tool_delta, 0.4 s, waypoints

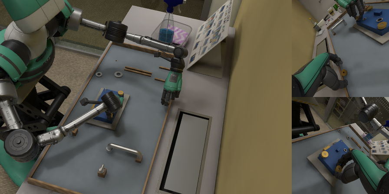R -71 1019 860, 1 100 1, 0 -1 100, 16, tips 16 27 125, 24 58 126, 6 58 126, -10 43 56, -22 42 51. L 182 1037 993, 0 100 1, 26 -1 97, 55, tips 15 -12 124, 24 -81 125, 7 -82 125, -10 -40 66, -21 -39 60. Base. Camera 1838, 6 72 69, 100 -8 0

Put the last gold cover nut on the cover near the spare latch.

R499500500501500538485t502519494i498490496m500491496r500499500l501500500 L500500500500500500501t500500500i500500500m500500500r500500500l500500500 B500500500
